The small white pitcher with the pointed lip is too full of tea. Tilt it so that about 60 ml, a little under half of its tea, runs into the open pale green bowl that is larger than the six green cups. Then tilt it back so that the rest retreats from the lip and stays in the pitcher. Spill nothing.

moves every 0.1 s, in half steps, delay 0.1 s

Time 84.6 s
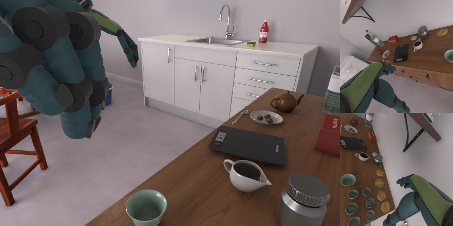C525 R474513277501600500599499511096t515488623i521606624m504606625r487607622l472604602e400513223 L460534396500600500401500489096t515512623i521394624m504394625r487393622l472396602e385519454

hold
L502500500
L510502505498496500500
L521504512492492497500e501516494
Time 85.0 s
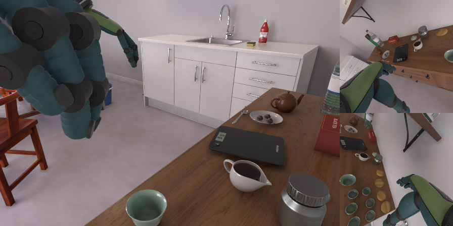C525 R474513277501600500599499511096t515488623i521606624m504606625r487607622l472604602e400513223 L460534396500600500401500489096t515512623i521394624m504394625r487393622l472396602e385519454

L534508519488486497500e503530490
L548516526484480497500e505536484
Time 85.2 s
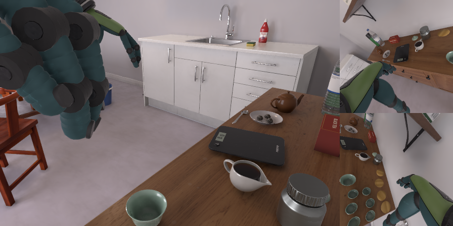C525 R474513277501600500599499511096t515488623i521606624m504606625r487607622l472604602e400513223 L461535396500600499401500487096t515512623i521394624m504394625r487393622l472396602e385520453

L559522531482476494500e510542481
L569532536480474494500e512550473
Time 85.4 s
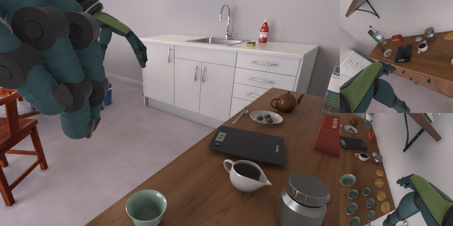C525 R474513277501600500599499511096t515488623i521606624m504606625r487607622l472604602e400513223 L467536399502600492402500478096t515512623i521394624m504394625r487393622l472396602e386524452

L577542535478472496500e521556466
L586554530476470496500e528560458
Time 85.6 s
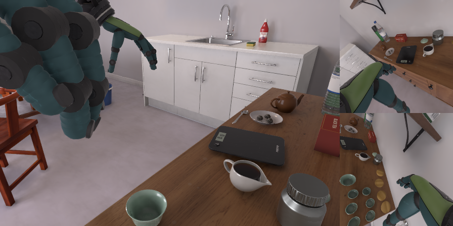C525 R474513277501600500599499511096t515488623i521606624m504606625r487607622l472604602e400513223 L475539403505599485405500469096t515512623i521394624m504394625r487393622l472396602e387529449

L590564522476470496500e536560451
L592574508478470498500e545558442
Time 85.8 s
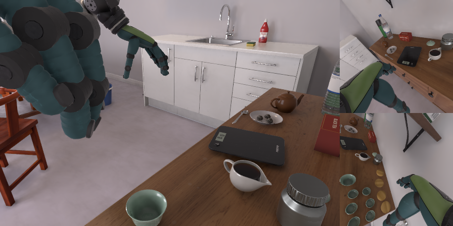C525 R474513277501600500599499511096t515488623i521606624m504606625r487607622l472604602e400513223 L484545406508597477409498459096t515512623i521394624m504394625r487393622l472396602e391536445

L595580490482474500500e554552432
L597582470486478501500e561544425
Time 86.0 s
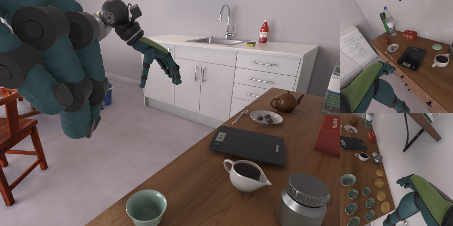C525 R474513277501600500599499511096t515488623i521606624m504606625r487607622l472604602e400513223 L494553407512595470414494449096t515512623i521394624m504394625r487393622l472396602e396542438

L597580452490482501500
L592572434492486499500
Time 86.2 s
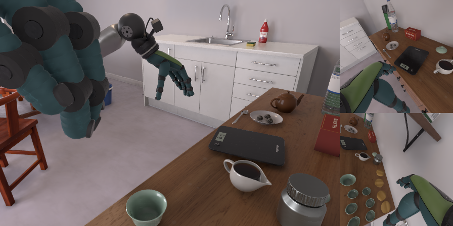C525 R474513277501600500599499511096t515488623i521606624m504606625r487607622l472604602e400513223 L505562404513593465419490443096t515512623i521394624m504394625r487393622l472396602e402547430

L589560420496490500500
L582548409502494498500
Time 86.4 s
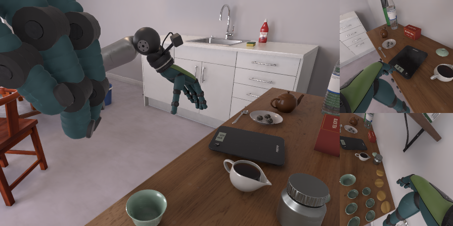C525 R474513277501600500599499511096t515488623i521606624m504606625r487607622l472604602e400513223 L513568400514592463421488439096t515512623i521394624m504394625r487393622l472396602e410549421

L577532404506498497500e565490417
L569518406506500497500e561480425
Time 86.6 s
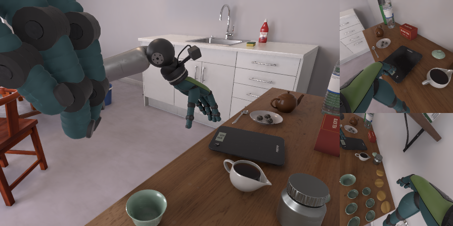C525 R474513277501600500599499511096t515488623i521606624m504606625r487607622l472604602e400513223 L525576388516592463423488437096t515512623i521394624m504394625r487393622l472396602e418550411

L560506413508500495500e552476430
L551498420511502493500e544476436
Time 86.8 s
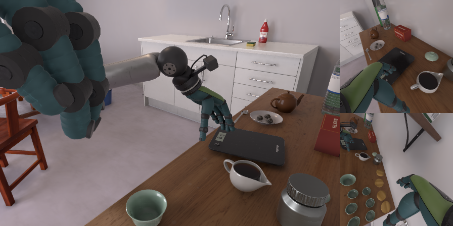C525 R474513277501600500599499511096t515488623i521606624m504606625r487607622l472604602e400513223 L531578380516592465423489437096t515512623i521394624m504394625r487393622l472396602e425548402

L542490431511504493500e537476445
L533488445508504495500e528478456
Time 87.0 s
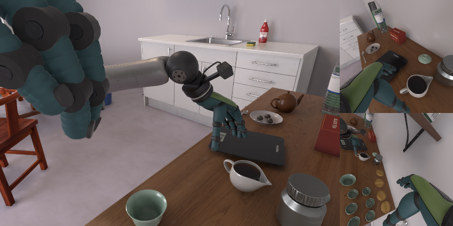C525 R474513277501600500599499511096t515488623i521606624m504606625r487607622l472604602e400513223 L538578369518593469422494437096t515512623i521394624m504394625r487393622l472396602e430545395

L524488460507502495500e521482468
L514492475
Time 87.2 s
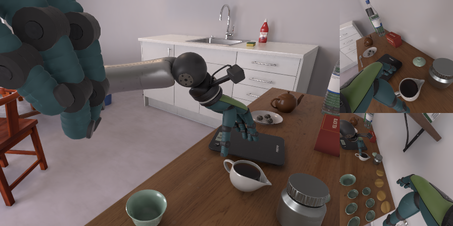C525 R474513277501600500599499511096t515488623i521606624m504606625r487607622l472604602e400513223 L542577363520594471421498438096t515512623i521394624m504394625r487393622l472396602e433542390

L507496489
hold
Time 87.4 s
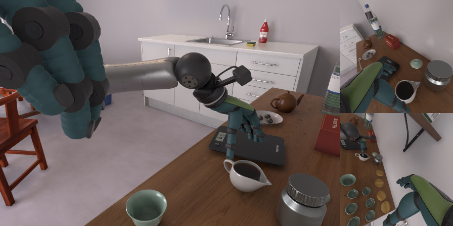C525 R474513277501600500599499511096t515488623i521606624m504606625r487607622l472604602e400513223 L544576360521594473421500439096t515512623i521394624m504394625r487393622l472396602e435541388

hold
hold
L500506500
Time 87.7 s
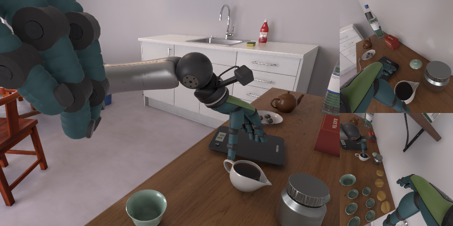C525 R474513277501600500599499511096t515488623i521606624m504606625r487607622l472604602e400513223 L544576359521594473421500439096t515512623i521394624m504394625r487393622l472396602e435541387

L500512500
L500524498502502500500
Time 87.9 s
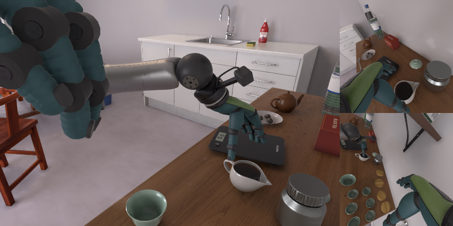C525 R474513277501600500599499511096t515488623i521606624m504606625r487607622l472604602e400513223 L544576359521594473421500439096t515512623i521394624m504394625r487393622l472396602e435541387

L502534496
L503544494
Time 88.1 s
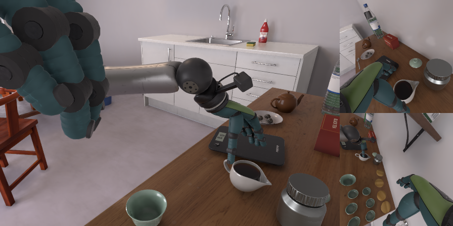C525 R474513277501600500599499511096t515488623i521606624m504606625r487607622l472604602e400513223 L544579359521594473421500439096t515512623i521394624m504394625r487393622l472396602e435541387

L505548494
L505546494
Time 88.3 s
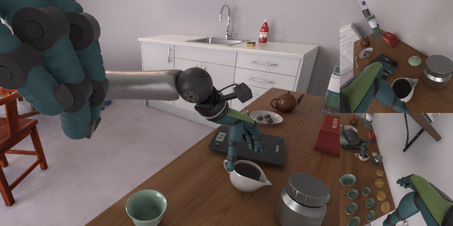C525 R474513277501600500599499511096t515488623i521606624m504606625r487607622l472604602e400513223 L545584358520594473420500439096t515512623i521394624m504394625r487393622l472396602e434542385

L505540494t500498501i500502501m500503500r500503500l500502501
L504532496t500496501i500505501m500505500r500505500l500503502
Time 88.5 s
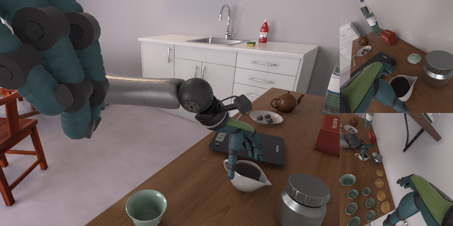C525 R474513277501600500599499511096t515488623i521606624m504606625r487607622l472604602e400513223 L545589358520594473420500439096t515512623i521394624m504394625r487393622l472396602e434542383

L504526498t500496501m500505500r500505500
L502518498t500494501i500506501m500505500r500505500
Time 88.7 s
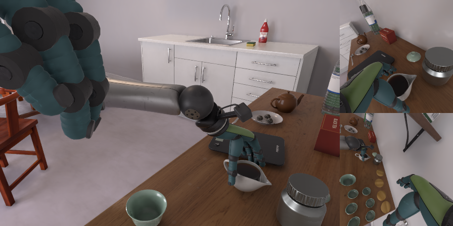C525 R474513277501600500599499511096t515488623i521606624m504606625r487607622l472604602e400513223 L545592358520594473421500439096t515510624i521397625m504396625r488396622l472397603e434543382

L500512496t500494500i500505500m500505500r500505500l500503501
L500506498t500495500i500505500m500505500r500505500l500503502
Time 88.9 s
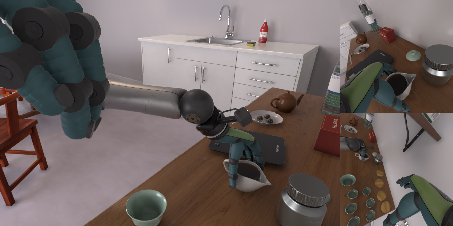C525 R474513277501600500599499511096t515488623i521606624m504606625r487607622l472604602e400513223 L546594357521594473421500439091t515506624i521401626m504400625r488400622l472399604e435542381

Lt500496500i500504500m500505500r500505500
Lt500495500i500504500m500505500r500505500l500499500
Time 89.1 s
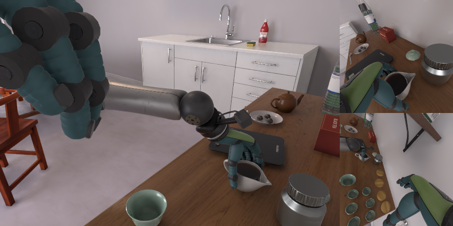C525 R474513277501600500599499511096t515488623i521606624m504606625r487607622l472604602e400513223 L546595357521594473421500439084t515503624i521405626m504403625r488403622l472401605e435542380

Lt500495500i500504500m500505500r500505500l500501500
Lt500495500i500504500m500505500r500505500l501502501
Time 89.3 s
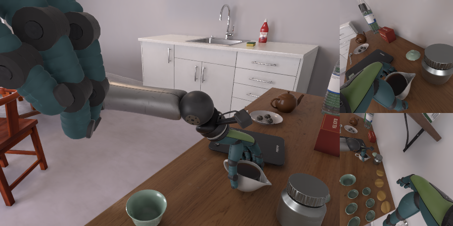C525 R474513277501600500599499511096t515488623i521606624m504606625r487607622l472604602e400513223 L546595357521594473421500439078t515500624i521407626m504406625r488406622l472401605e435542380

Lt500495500i500504500m500505500r500505500l501504502
Lt500495500i500504500m500505500r500505500l500505502
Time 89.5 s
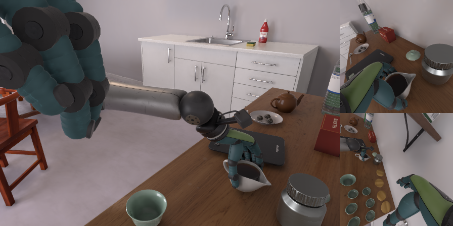C525 R474513277501600500599499511096t515488623i521606624m504606625r487607622l472604602e400513223 L546595357521594473421500439073t515497624i521409626m504409625r488409622l472404606e435542380

Lt500499500i500504500m500501500r500505500
Lt500501500i500504500r500505500
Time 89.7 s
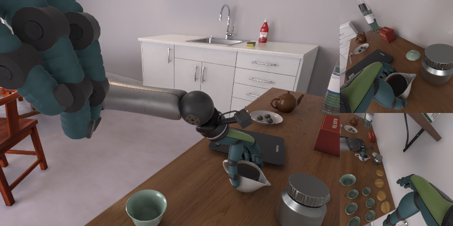C525 R474513277501600500599499511096t515488623i521606624m504606625r487607622l472604602e400513223 L546595357521594473421500439070t515496624i521411626m504410625r488411622l473405607e435542380

Lt500489500i500504500m500503500r500503500l500506501
Lt501477499i500509500m500506500l500506501
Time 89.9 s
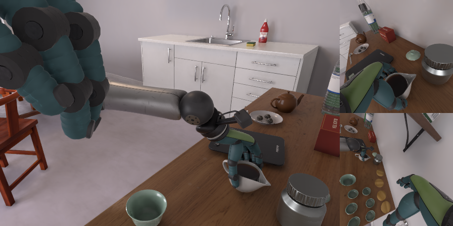C525 R474513277501600500599499511096t515488623i521606624m504606625r487607622l472604602e400513223 L546595357521594473421500439071t515497624i521412625m504410625r488415621l472408608e435542380

Lt501467496i500513499m500508499
Lt501470497i500514500m500509499r500504500
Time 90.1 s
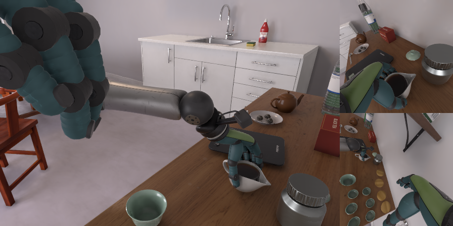C525 R474513277501600500599499511096t515488623i521606624m504606625r487607622l472604602e400513223 L546595357521594473421500439068t516494624i521412625m504410625r488415622l472413609e435542380

Lt501470496i499517499m500511499l500502500
L500496500t501470496r500504500
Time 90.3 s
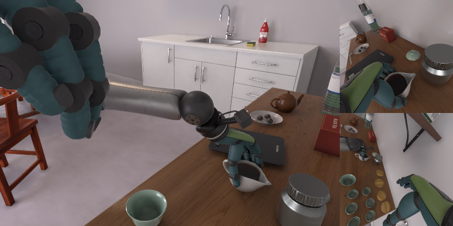C525 R474513277501600500599499511096t515488623i521606624m504606625r487607622l472604602e400513223 L546595357521594473421500439067t516493625i522412625m504410625r487415622l472414609e435542380

L500488500
L500476500r500504500
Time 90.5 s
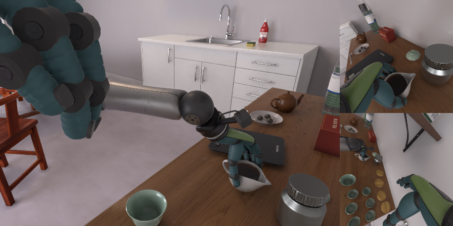C525 R474513277501600500599499511096t515488623i521606624m504606625r487607622l472604602e400513223 L546595357521594473421500439067t516493625i521412625m504410625r487416622l472415609e435543380

L500464500
L500452500
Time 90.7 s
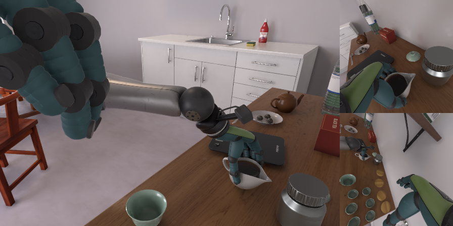C525 R474513277501600500599499511096t515488623i521606624m504606625r487607622l472604602e400513223 L546593357520594473421500439067t516493625i521412625m504411625r487416622l472416609e435542381

L500446500
L500450500
